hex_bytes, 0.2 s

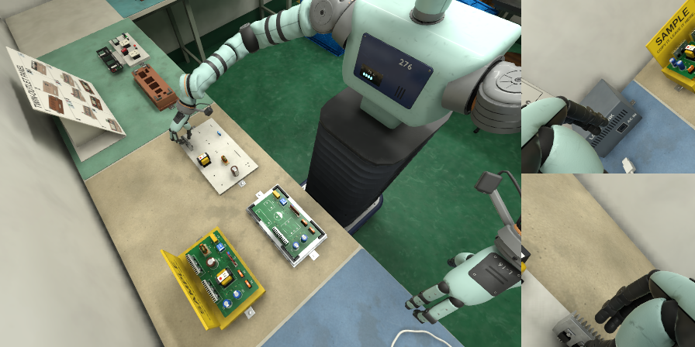R -328 709 550, -3 100 -3, -78 -4 -63, 18, tips 12 24 105, 17 55 106, 3 55 105. L 234 421 32, 0 100 0, 78 0 63, 81, tips 13 10 103, 18 -89 104, 3 -90 105. Base. Camera 767, -6 87 48, 100 7 0

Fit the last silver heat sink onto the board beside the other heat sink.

7FA7FB887800800800EC480081A8008007D17F48007E6800800800800800800800000800800800800800800800800800800800800
